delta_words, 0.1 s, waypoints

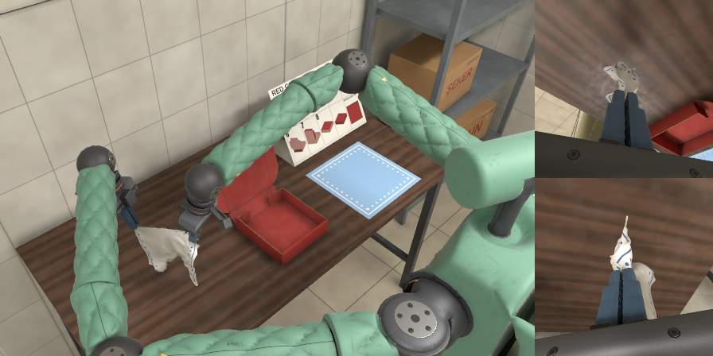R -194 969 832, -22 98 5, -41 -5 -91, 2. L -360 965 876, 26 97 -5, 32 -4 95, 2. Base. Camera 1214, 0 68 74, 100 0 0

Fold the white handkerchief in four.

R left 5 down 2 away 12 cw 1 close 2 L left 7 down 2 near 1 tipnear 1 ccw 5 tipleft 1 open 2 B500500500
